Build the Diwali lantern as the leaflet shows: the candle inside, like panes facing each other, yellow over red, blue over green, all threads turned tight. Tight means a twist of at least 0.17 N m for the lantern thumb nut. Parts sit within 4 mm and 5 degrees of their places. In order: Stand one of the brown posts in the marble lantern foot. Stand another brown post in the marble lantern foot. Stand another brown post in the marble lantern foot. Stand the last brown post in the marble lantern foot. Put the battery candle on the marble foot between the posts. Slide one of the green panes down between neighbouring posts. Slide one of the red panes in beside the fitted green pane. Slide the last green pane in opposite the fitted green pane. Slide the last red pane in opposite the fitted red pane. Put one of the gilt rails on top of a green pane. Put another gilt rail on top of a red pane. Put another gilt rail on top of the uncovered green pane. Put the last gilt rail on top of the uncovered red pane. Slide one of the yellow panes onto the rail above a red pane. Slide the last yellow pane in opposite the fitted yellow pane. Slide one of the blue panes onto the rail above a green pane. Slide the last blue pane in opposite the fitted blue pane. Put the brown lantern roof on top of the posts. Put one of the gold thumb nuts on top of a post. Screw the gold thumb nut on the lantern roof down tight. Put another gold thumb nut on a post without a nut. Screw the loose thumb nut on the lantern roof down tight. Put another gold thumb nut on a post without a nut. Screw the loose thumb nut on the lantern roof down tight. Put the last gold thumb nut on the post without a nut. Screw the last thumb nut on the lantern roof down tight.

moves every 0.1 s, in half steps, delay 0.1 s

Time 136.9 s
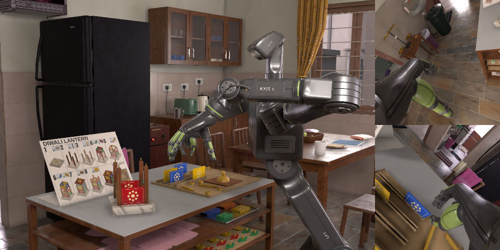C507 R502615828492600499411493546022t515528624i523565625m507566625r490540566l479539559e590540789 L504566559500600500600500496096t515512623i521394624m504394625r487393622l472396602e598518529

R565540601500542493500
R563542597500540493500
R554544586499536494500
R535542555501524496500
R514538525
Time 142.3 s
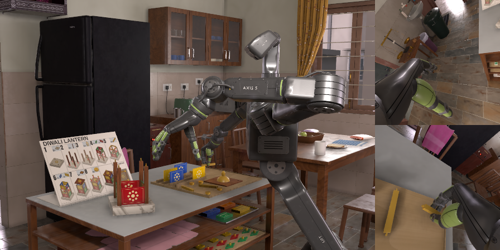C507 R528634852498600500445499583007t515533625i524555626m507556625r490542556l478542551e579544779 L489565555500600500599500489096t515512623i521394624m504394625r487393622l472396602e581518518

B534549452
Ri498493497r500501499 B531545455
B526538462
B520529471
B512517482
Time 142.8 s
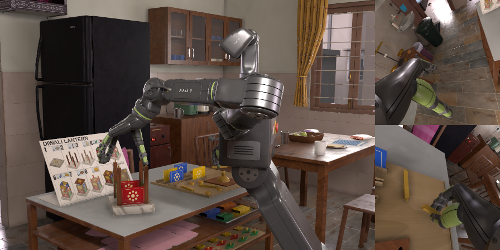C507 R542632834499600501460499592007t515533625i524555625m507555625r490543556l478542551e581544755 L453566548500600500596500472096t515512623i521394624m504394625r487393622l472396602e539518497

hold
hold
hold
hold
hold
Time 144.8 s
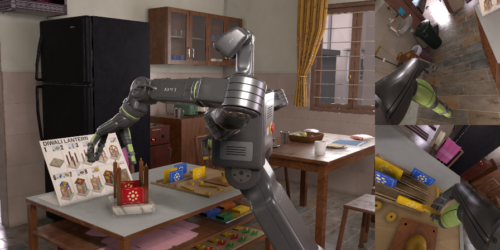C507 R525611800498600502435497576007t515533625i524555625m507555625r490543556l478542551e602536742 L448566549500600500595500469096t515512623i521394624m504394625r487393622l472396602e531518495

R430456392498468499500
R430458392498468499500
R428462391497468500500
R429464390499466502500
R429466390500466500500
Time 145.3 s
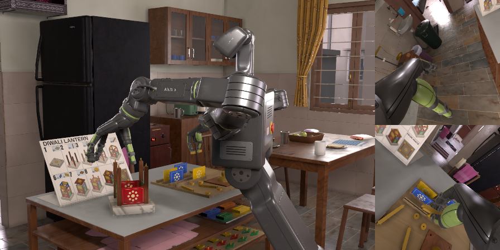C507 R506599771498600501415498553007t515533625i524555625m507555625r490543556l478542551e601536743 L448566549500600500595500469096t515512623i521394624m504394625r487393622l472396602e531518495

R429468390498468499500
R428472391497468500500
R428476391499468502500
R428478388500466500500
R428480388500466500500
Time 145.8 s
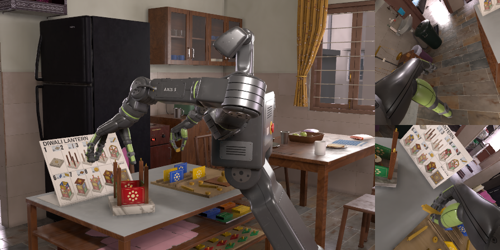C507 R487591741497600500403497525007t515533625i524555625m507555625r490543556l478542551e587539749 L448566549500600500595500469096t515512623i521394624m504394625r487393622l472396602e531518495

R428484391499468502500
R428488391499468502500e388510515
R429490390500466500500e380508505
R429490390502466501500e378508495
R431496394499470502500e379506484
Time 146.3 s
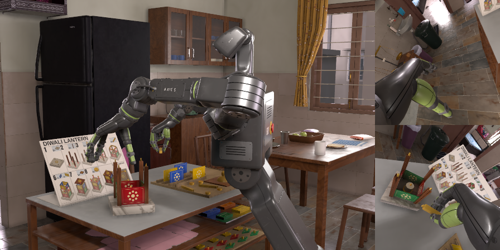C507 R468587710497600500400497493007t515533625i524555625m507555625r490543556l478542551e557543754 L448566549500600500595500469096t515512623i521394624m504394625r487393622l472396602e531518495

R439502404499472502500t502511497
R461516435499480502500
R484526471
R497522493499498502500
hold
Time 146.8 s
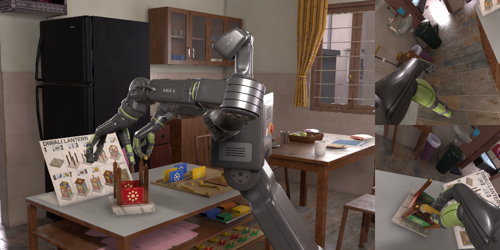C507 R454590689497600499404497473007t515533625i524555625m507555625r490543556l478542551e534545750 L447566549500600500595500469096t515512623i521394624m504394625r487393622l472396602e531519495

hold
hold
hold
hold
R503500502
R504500505
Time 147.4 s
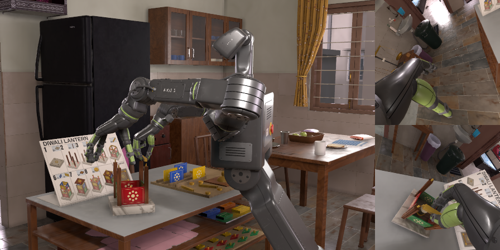C507 R454591689497600499404496473007t515533625i524555625m507555625r490543556l478542551e534546750 L447566549500600500595500469096t515512623i521394624m504394625r487393622l472396602e531519495

hold
R503498502
hold
hold
R500508500
R501518498500500503500
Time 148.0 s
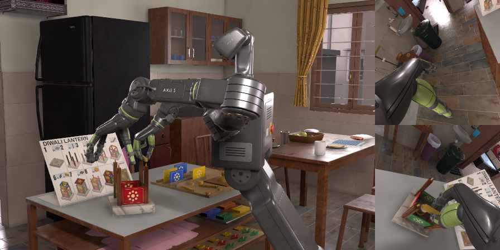C507 R455591689497600499404496473007t515533625i524555625m507555625r490543556l478542551e535546750 L447566549500600500595500469096t515512623i521394624m504394625r487393622l472396602e531519495

R501520498
R502516501
R502514501
R502510501
R502506501
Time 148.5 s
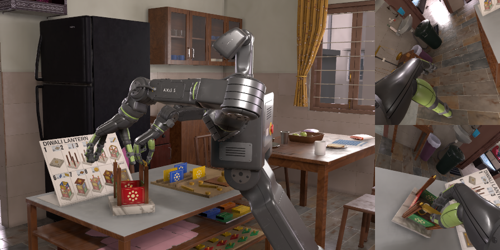C507 R454596689496600499404495473007t515533625i524555625m507555625r490543556l478542551e535549750 L447566549500600500595500469096t515512623i521394624m504394625r487393622l472396602e531519495

hold
hold
hold
R502510501500496500500t502510498i499495499
R500522500500494500500m499495498r500500501
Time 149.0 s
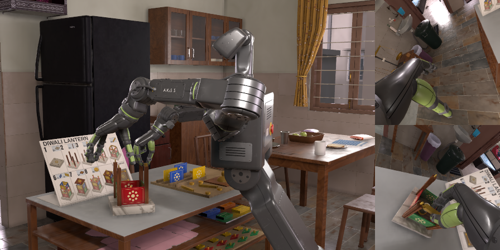C507 R454597689496600499404495473007t515532625i524554625m507555625r490543556l478542551e535549750 L447566549500600500595500469096t515512623i521394624m504394625r487393622l472396602e531519495

R500538500t501509498m499496498l500500501
R502548501i499495498r500499502l500499502
R502550501i499496498r500499502
R502544501t500509498m500497499l501499502
R502536501r500500502
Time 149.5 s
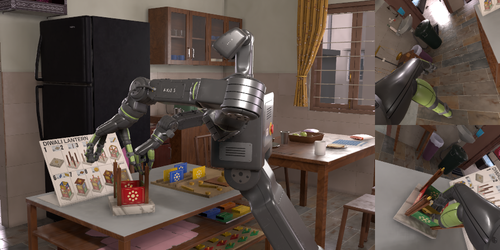C507 R454608689496600499405496470008t515532625i524555626m506555625r490542558l478541553e535554749 L447566549500600500595500469096t515512623i521394624m504394625r487393622l472396602e531519495

R502532501t500508498
R502524501e498508496
R503516500l500500501e497500498
Rr500499501
hold
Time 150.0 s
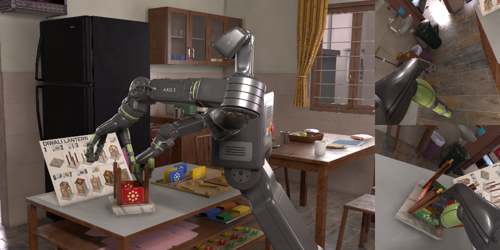C507 R454616689496600499405496470008t515532625i524555626m506555626r490542560l479540554e535556748 L447566549500600500595500469096t515512623i521394624m504394625r487393622l472396602e531518495

hold
R502498501
Rt500506498i499497499m500498499
Rt500502500i500499500m500499500
R502498501t500499500i500501500m500501500
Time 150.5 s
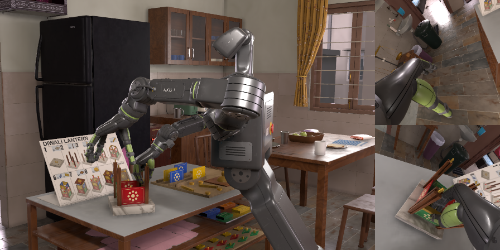C507 R454616689496600499405496470008t515532625i524555626m506555626r490541560l478540555e535556748 L447566549500600500595500469096t515512623i521394624m504394625r487393622l472396602e531518495

Rt500497500i500503500m500503500
R502496501t500495500i500505500m500505500
Rt500493499i500510500m500510500r500500502l500500502
Rt500498499i500508500m500507500
hold
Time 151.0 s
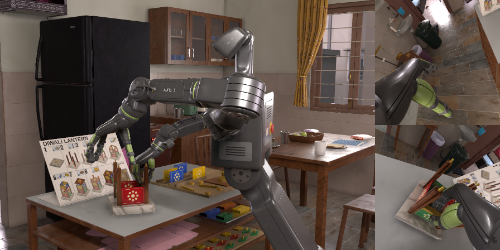C507 R454616689496600499405496470019t515527625i524561626m506561626r490541561l478540555e535556749 L447566549500600500595500469096t515512623i521394624m504394625r487393622l472396602e531518495

Rt500503500i500501500r500500502l500500502
hold
Rt500501500r500500502
Rr500500502
R502496501l500499501
R502478501r500499501
R502454501r500499501
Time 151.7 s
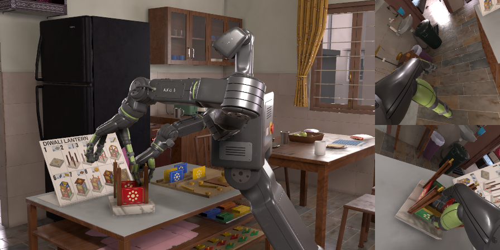C507 R454615689496600499405496470022t515528625i524565626m506565626r490541565l478540559e535556749 L447566549500600500595500469096t515512623i521394624m504394625r487393622l472396602e531518495

R503422500l501499501
R503400500500502500500
R507404510500512500500
R515426523500526500500
R527458537498544499500
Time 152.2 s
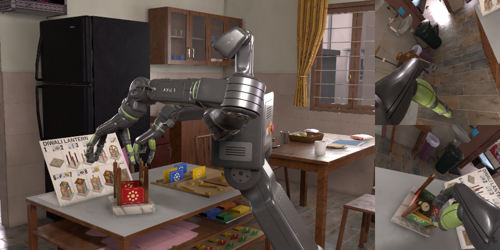C507 R455594691495600499403495477022t515528625i524565626m506565626r490540566l479539560e536548750 L447566549500600500595500469096t515512623i521394624m504394625r487393622l472396602e531518495

R535484550498558499500
R537500554498562499500e529490508
R536502556500564500500e523492506
R536506556500566500500
R536508553498566499500
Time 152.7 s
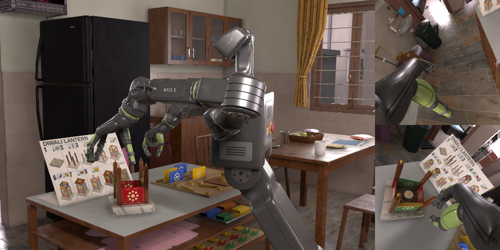C507 R464591704495600500405495531022t515528625i524565626m506565626r490540566l479539560e544545752 L448566549500600500595500469096t515512623i521394624m504394625r487393622l472396602e531518495

R537512554500564497500
R536516556500564497500
R537520554500564497500
R537524554501566498500
R536526556500566500500e500504500
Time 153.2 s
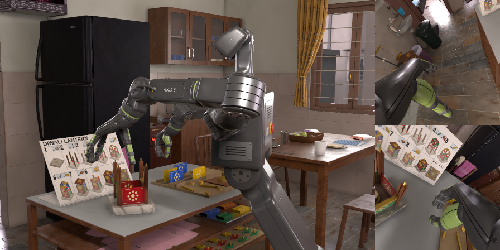C507 R474595719496600500440498580022t515528625i524565626m506565626r490540566l479539560e546548753 L448566549500600500595500469096t515512623i521394624m504394625r487393622l472396602e531518495

R536530556498564499500e501504498
R536532556500564497500
R537538554500564497500
R537542554498564499500
R537542554498564499500
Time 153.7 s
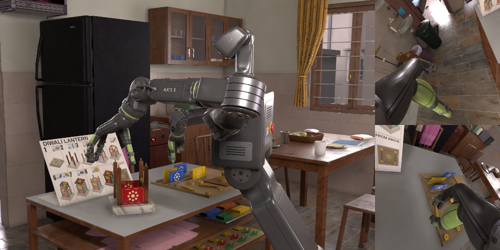C507 R484605734497600501497499600022t515528625i524565626m506565626r490540566l479539560e547550753 L447566549500600500595500469096t515512623i521394624m504394625r487393622l472396602e531518495

R537544554498566499500
R535548555500566500500
R535552555501564498500
R536556553501564498500
R536558553498562499500e500512497
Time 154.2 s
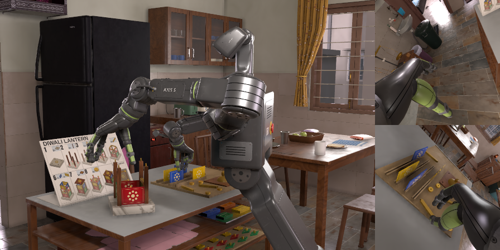C507 R493618749499600500556500583022t515528625i524565626m506565626r490540566l479539560e549555752 L448566549500600500595500469096t515512623i521394624m504394625r487393622l472396602e531518495

R534560549498556499500
R523554534500538500500
R511544515502518501500
R503522502
hold
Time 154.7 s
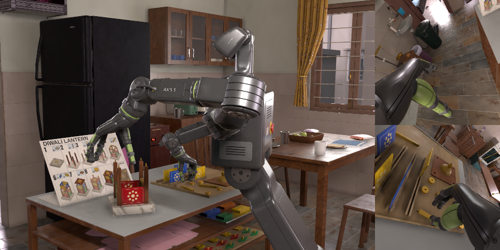C507 R499633758499600500582501558022t515528625i524565626m506565626r490540566l479539560e549559751 L448566549500600500595500469096t515512623i521394624m504394625r487393622l472396602e531518495

R501498498500500500500
hold
R500500500
R498512499
R498524496
R498528496
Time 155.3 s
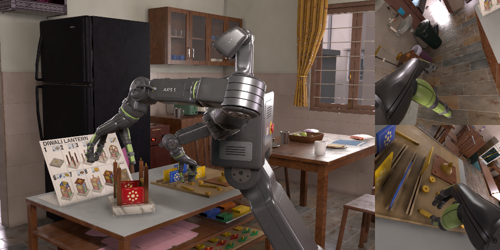C507 R499634758499600500582501558022t515528625i524565626m506565626r490540566l479539560e549560751 L448566549500600500595500469096t515512623i521394624m504394625r487393622l472396602e531518495

R498526496
R501520498
R503514502
R503510502
R504506501
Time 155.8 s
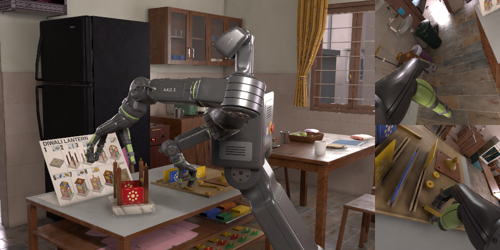C507 R498641758499600500582501558022t515528625i524565626m506565626r490540566l479539560e547563750 L447566549500600500595500469096t515512623i521394624m504394625r487393622l472396602e531518495

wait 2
Rt500501500
hold
Rt500506500i500494500m500495500
hold
Rt500506500i500494500m500494500
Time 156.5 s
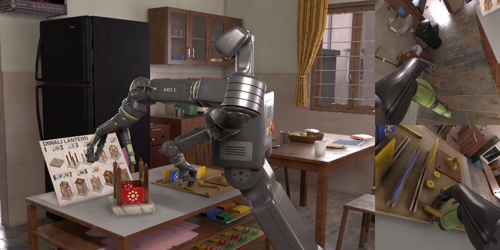C507 R499641758498600500582501558019t515528625i524563626m506563626r490540566l479539560e547563750 L448566549500600500595500469096t515512623i521394624m504394625r487393622l472396602e531518495

Rt500508500i500494500m500494500
Ri500494500m500494500
Rt500509499i500493500m500494500
Rt500506498i499497499m500498499
Rt501511497i499497498m500497498r500500499l500501499
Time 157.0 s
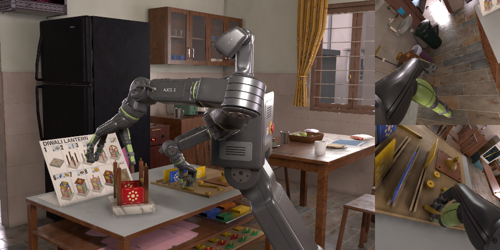C507 R498641757498600500582501558009t515532626i525555627m507556626r490540566l479539560e547563750 L448566549500600500595500469096t515512623i521394624m504394625r487393622l472396602e531518495

Rt501515495i498495497m499496497r500500497l500500497
Rt501515496i499495498l501500497
R503500502r500500497l501500497
R503486502r500500497l501501497
R500466497500498500500
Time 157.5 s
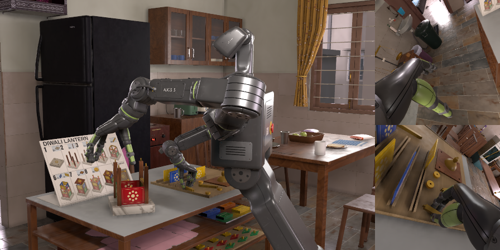C507 R499641758499600500582501558008t515534625i524556626m506556625r491540563l479539556e547563750 L447566549500600500595500469096t515512623i521394624m504394625r487393622l472396602e531518495

R483444485500492500500i498494498r500500497l500500498
R468428472500484500500r499500497l500500498
R450420456500474500500e470476501
R438414445503466500500
R432416441501462498500t501512497i499493498m500494498r500501498l500501498e441470492
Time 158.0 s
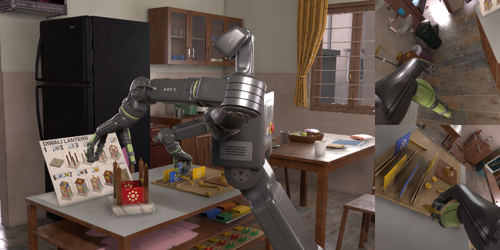C507 R490623750498600500572501570007t515534625i523556626m506556625r490540559l479540553e545559751 L448566549500600500595500469096t515512623i521394624m504394625r487393622l472396602e531518495

R429420438500462500500e437452491
R427422437500462500500e429438486
R425424436500460500500e429440478
R422432434501458498500r500502499l500501499e427432472 Le500500500
R422438431500458500500e425416460
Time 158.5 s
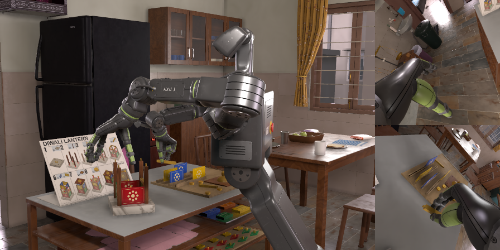C507 R470602733499600501541500591007t514533626i524556626m506556626r490541557l479541551e528546747 L447566549500600500595500469096t515512623i521394624m504394625r487393622l472396602e531517495

R420444430500456500500e429410451
R417448427500454500500e433412442
R414458425500454500500e437440440
R414468425500452500500e443468442
R417480427502454501500
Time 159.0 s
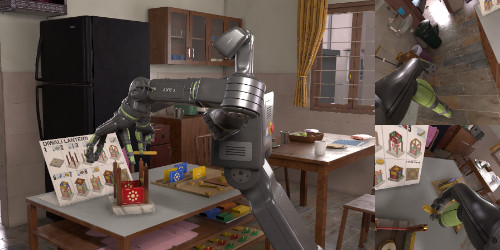C507 R447589713499600502500498600007t514533626i524556626m506556626r490542556l478542550e508525733 L447566549500600500595500469096t515512623i521394624m504394625r487393622l472396602e531518495

R425492436502458501500
R452510458499472502500
R480524480499488502500
R497520498499496502500
hold
